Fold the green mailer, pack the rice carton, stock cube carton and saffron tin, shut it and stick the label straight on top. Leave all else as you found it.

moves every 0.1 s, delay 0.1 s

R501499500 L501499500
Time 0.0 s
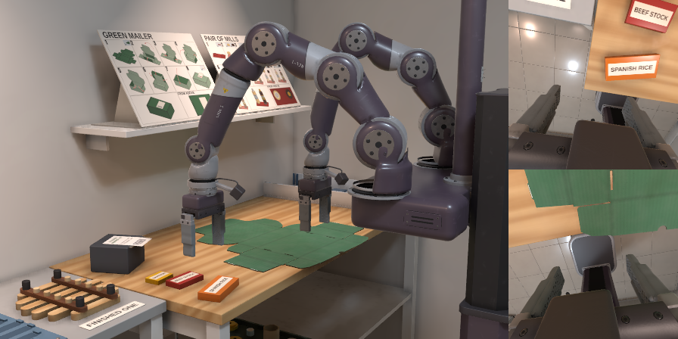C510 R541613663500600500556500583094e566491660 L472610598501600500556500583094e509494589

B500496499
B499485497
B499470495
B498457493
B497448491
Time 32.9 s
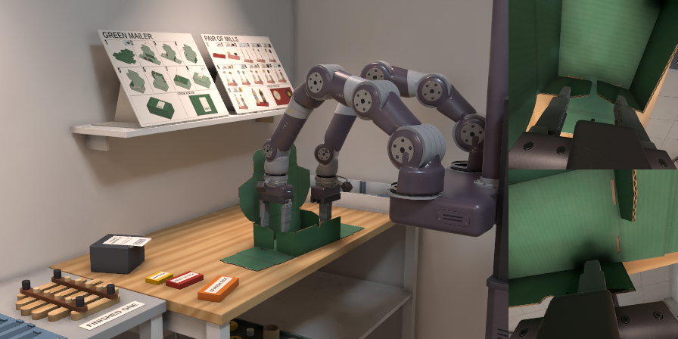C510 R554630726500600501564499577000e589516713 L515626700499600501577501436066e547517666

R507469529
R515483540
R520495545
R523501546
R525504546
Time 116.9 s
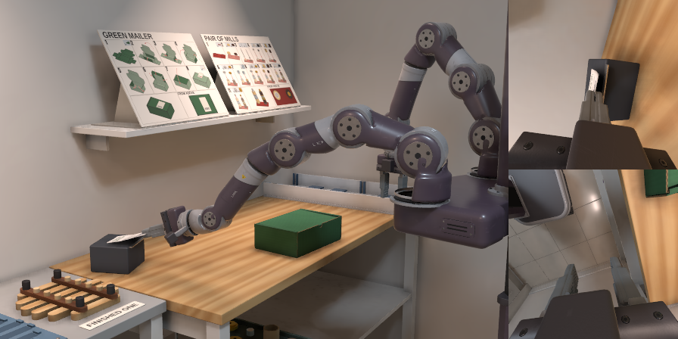C510 R605608723500600500428500569050e627489699 L428618664415531542528595487000e523551622

L529473495
L519482497
L507493499
hold
hold
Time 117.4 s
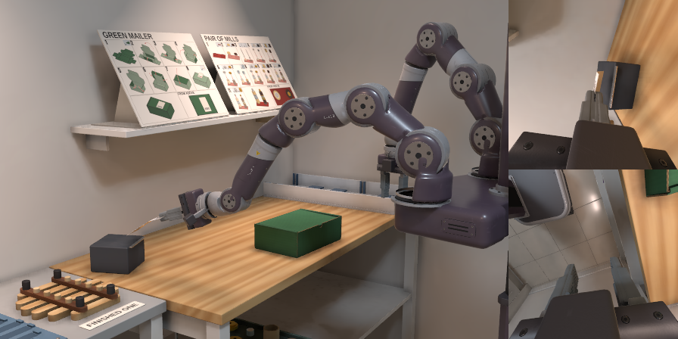C510 R606608723500600500428500569050e627489699 L439608663415531542528595487000e528536621

hold
hold
hold
L501497500
hold
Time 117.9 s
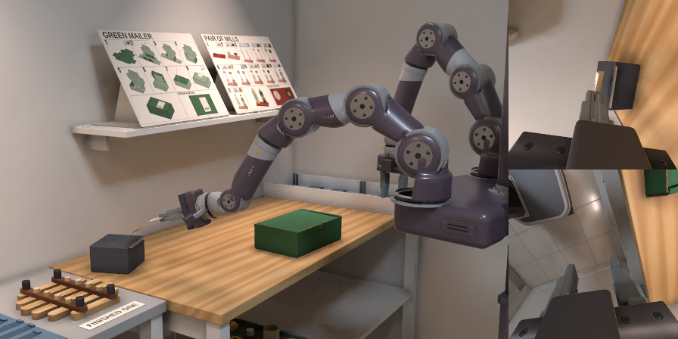C510 R605608723500600500428500569050e627489699 L438608663415531542528595487000e528536621

hold
hold
R482501506502499502493 L521499509500503500500
R463503512503499503486 L541499520500506500500
R457504515503499504500 L547499524500506500500
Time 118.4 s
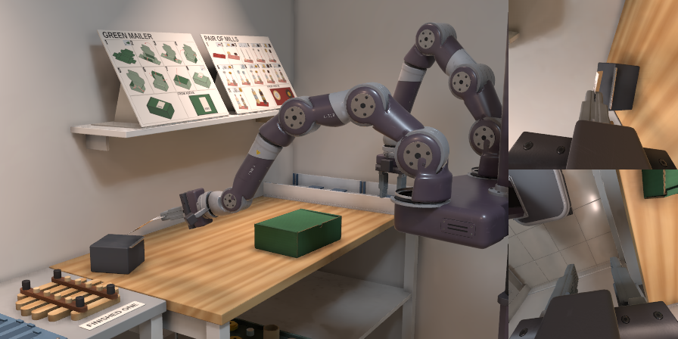C510 R602608724499600502428498569043e625490699 L442608664415531543528595486000e529534622

R457504515503499505493 L547499524500506500500
R457504514504498505500 L547499524500507500500
R456503514504498504493 L547499524500507500500
R456503514504499504500 L547499523500507500500
R456504514504499505492 L547499524500507500500
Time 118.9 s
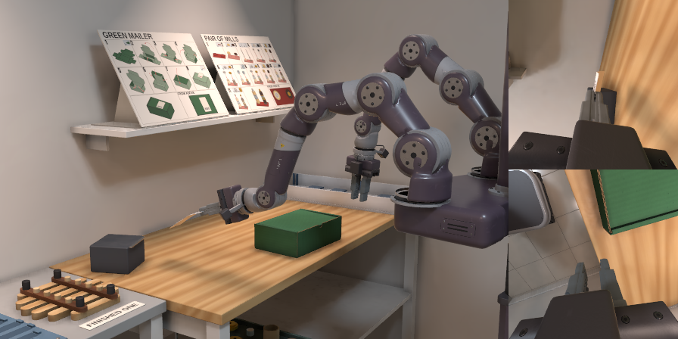C510 R578611732492599507426489567022e614498701 L467607678421531553526595482000e539527629

R456504515504498505500 L547499524500507500500
R456503515504498505495 L547499524500507500500
R457503514504499505500 L547499524501507500500
R457503514504499505492 L547500524501507500500
R456504514504498505500 L547499524500507500500
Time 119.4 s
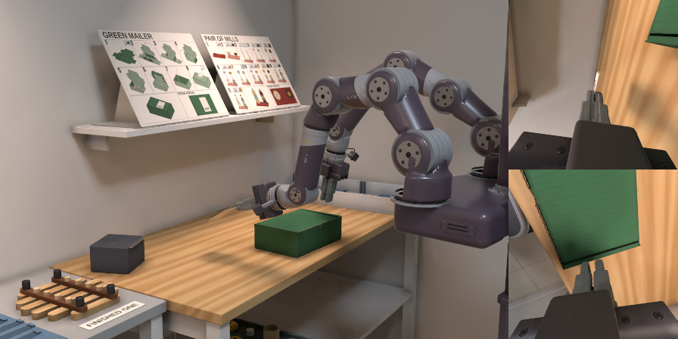C510 R553613740485598514426480564008e604510702 L492607691428531562524595479000e551524637

R459503513503499505500 L548499524500507500500
R476502507502500503500 L548499524500507500500
R492500502 L547499525501507500500
L546500526501507500500
L544502528500507500500
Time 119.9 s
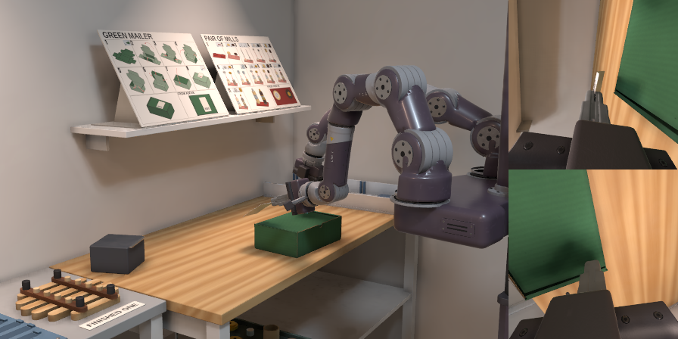C510 R537615745480596517426473562000e597520703 L517607705437531571521595477000e565523645

L540504532500508500500
L535505533500507500500
R500499499 L521503520500504500500
L508501506
hold
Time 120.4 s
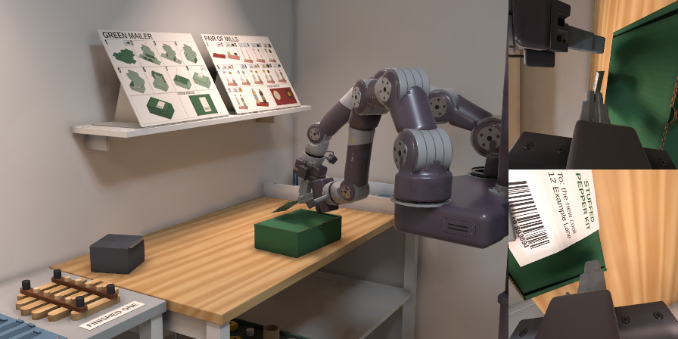C510 R537615745479596517426473562000e597520703 L536609720444531577518595475000e575526653

hold
hold
L500499499
L499499499
hold
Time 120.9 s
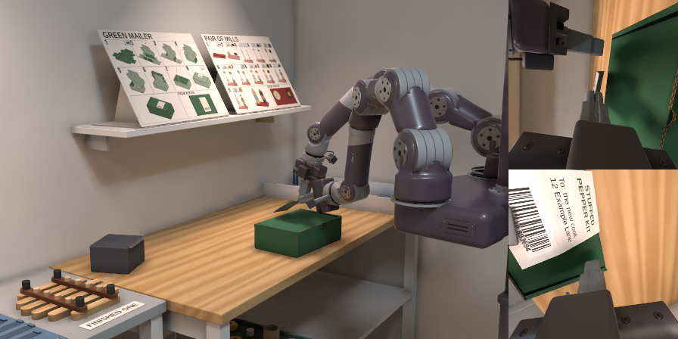C510 R537615745479596517426473562000e597520703 L536609720445531577518595475000e575526653

hold
hold
L506509493500499500500
L512518489
L513520489500499500500
L511519490500498500500
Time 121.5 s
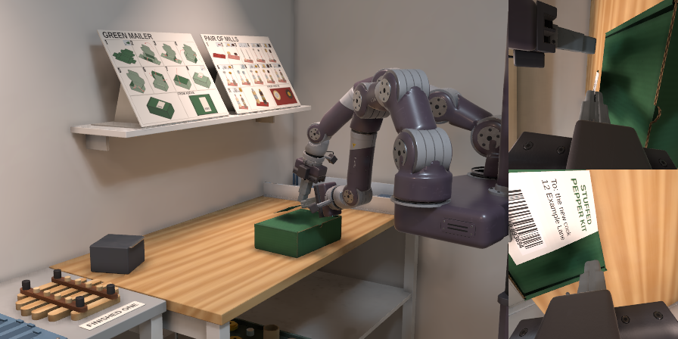C510 R537615745479596517426473562000e597520703 L538613718444531577518595475000e577529654

L509518492
L506516494
L503509497
L501502498
hold
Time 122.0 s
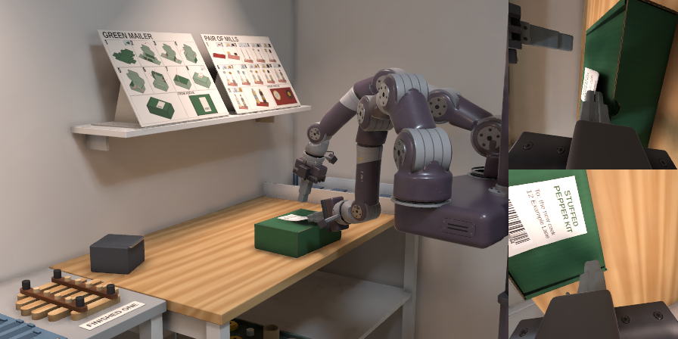C510 R537615745479596517426473562000e597520703 L542622715443531576518595475000e579537656

hold
R489500485500499500500
R477502471500498500500
R472502465501498500500
R474503466 L500499499
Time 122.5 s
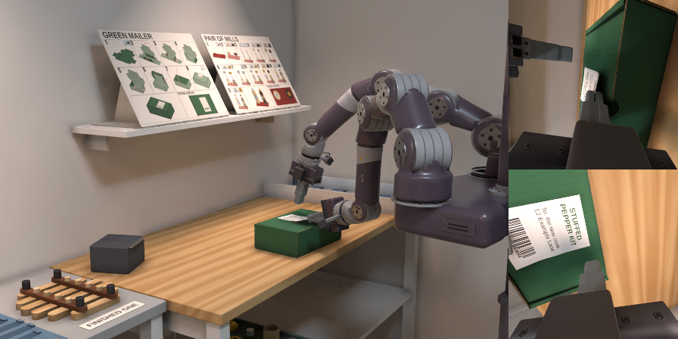C510 R532615739479596517425473561000e594522700 L542623715443531576519595475000e579537656

R481509474500499500500
R489515484
R496516493
R500513498
R501511500
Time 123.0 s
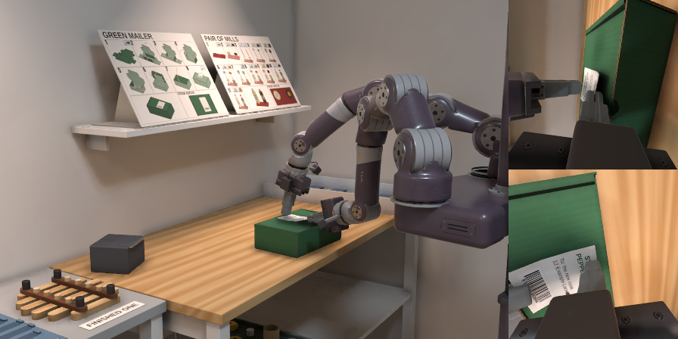C510 R523621727479596517424473560000e589528694 L542623715443531576519595475000e579537656

R501510500
R501510500 L501498499
R501510500 L501498499499500500514
hold
L501499499
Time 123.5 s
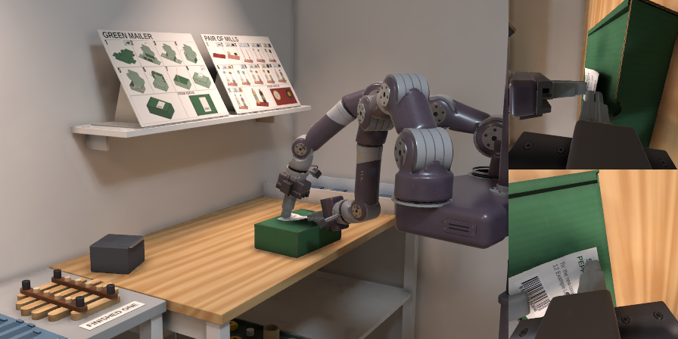C510 R523623727478596517425472559000e588530694 L542622715443531576519595476009e579537656

hold
L501499499
L506496495
L510492492
L507486495
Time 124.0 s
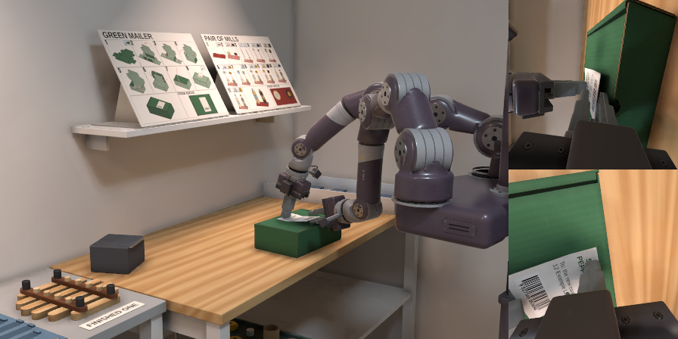C510 R523623727478596518425472559000e588530694 L544621714443531576519595475014e580535656

L499483501
L481490514
L466501526
L466512525
L476518518
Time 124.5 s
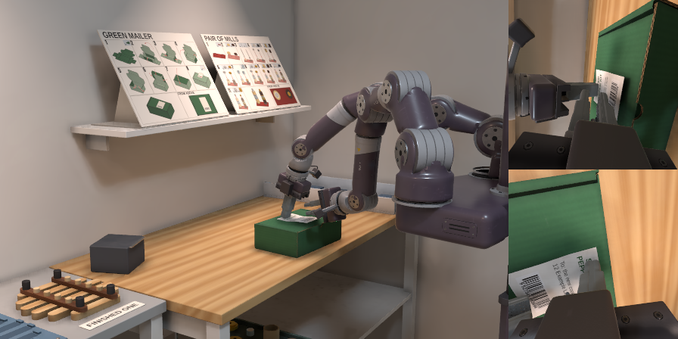C510 R523623727478596518425472559000e588530694 L538616718443531576519595475014e577532655

L489517509
L499514500
L508512493
L515511487
L520511483
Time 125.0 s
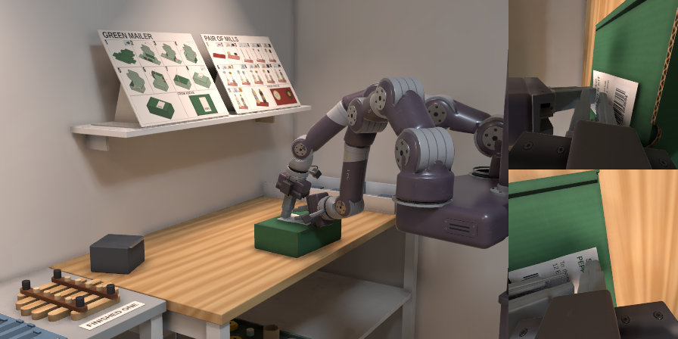C510 R523623727478596518425472559000e588530694 L533621723443531576518595475013e573538657

L522510481
L523509480
L522509480
L515509486
hold
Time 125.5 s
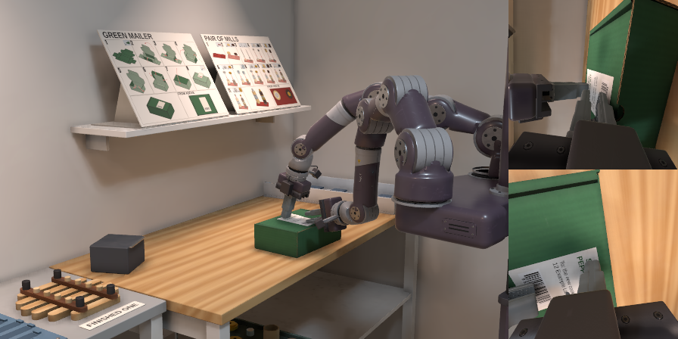C510 R523623727478596517425472559000e588530694 L542622716442528577516596477012e579538657

L504508494
hold
R501507500 L504506494
R501496500 L504496494
R503484501500500500510 L504485491498501498511
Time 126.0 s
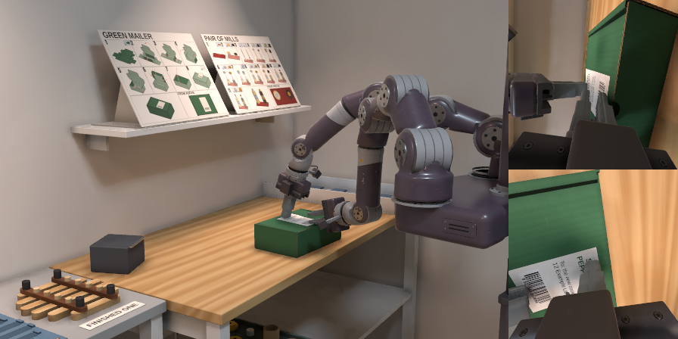C510 R523623727478596517425472560000e588530694 L543622715443529577517596477013e579538657

R512470509 L502475479
R525464517500500501521 L500475464500500500521
R535472522 L496482454
R541482526500500500521 L490490449500499500518
R543487528500500499500 L482494450
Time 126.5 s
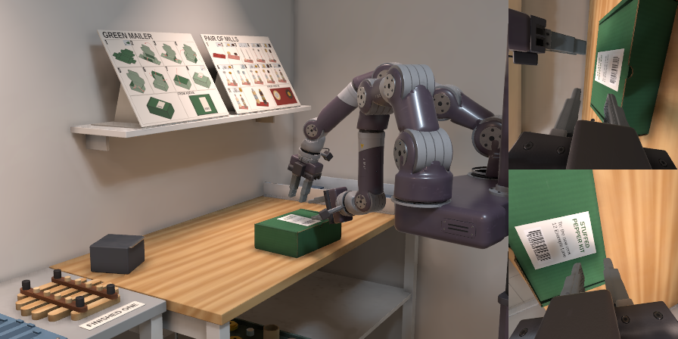C510 R535610736477596517425472559046e596516697 L542612698444531577518595475051e578526649

R543488527500500499521 L476493452500500500520
R544487527 L470491454
R544486527501500499521 L467490455500500501519
R544487526 L467489456
R542488525 L469490460
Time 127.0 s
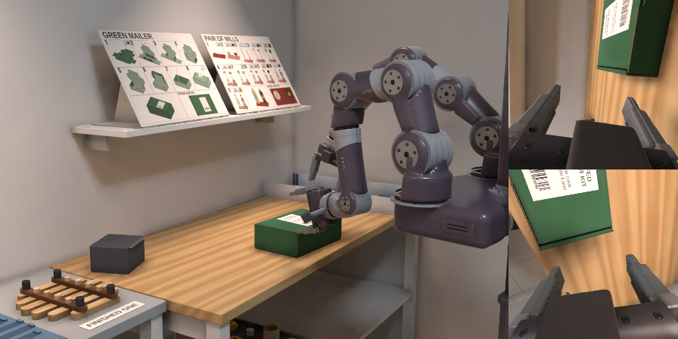C510 R558603751478596517424472559094e610505705 L528607673444531577518595475094e560521634

R526492515 L481494475
R509497505500500500500
L500500499
R501500500 L500500500
hold
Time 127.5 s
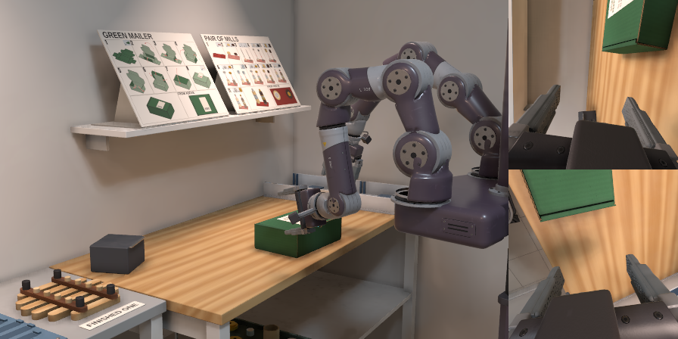C510 R566600757478596517424472559094e616502708 L521605664444531577518595475094e551518621

hold
hold
hold
hold
hold
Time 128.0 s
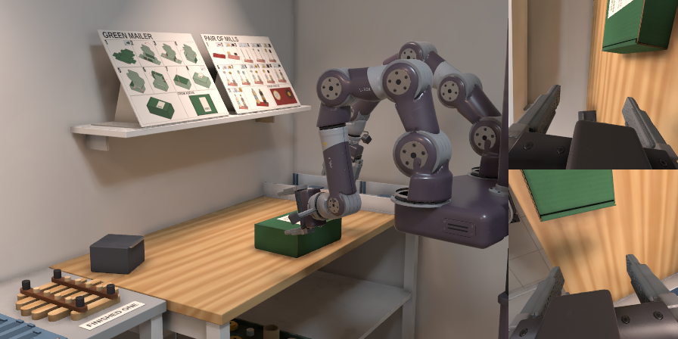C510 R567600757478596517424472559094e616502708 L521605664443531576518595475094e551519622

hold
hold
hold
hold
hold
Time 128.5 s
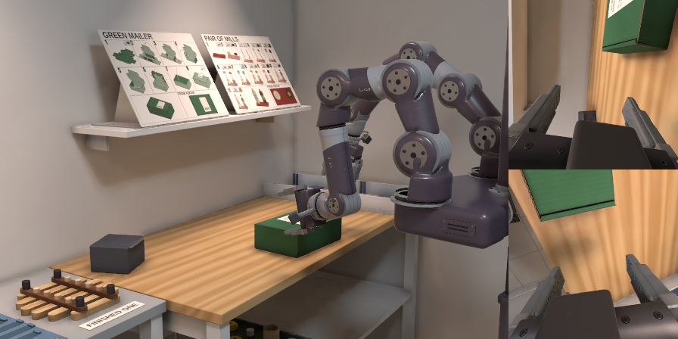C510 R567600757478596517424472559094e616502708 L521605664443531576518595475094e551519622

done
